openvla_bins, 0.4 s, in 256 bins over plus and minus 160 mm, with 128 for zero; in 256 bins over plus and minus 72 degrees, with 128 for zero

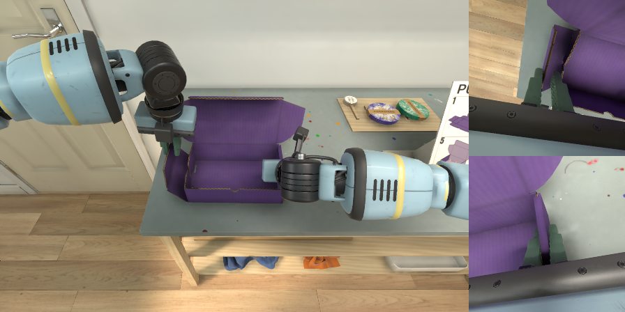R 121 24 621, 1 -8 100, 100 1 -1, 9. L -147 -16 542, -12 59 79, 99 8 9, 14. Base. Head 0 50. Camera 528, 0 -65 -76

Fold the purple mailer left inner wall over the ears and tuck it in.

128 128 128 128 128 128 15 72 121 136 136 159 99 51 128 128 128 128 128
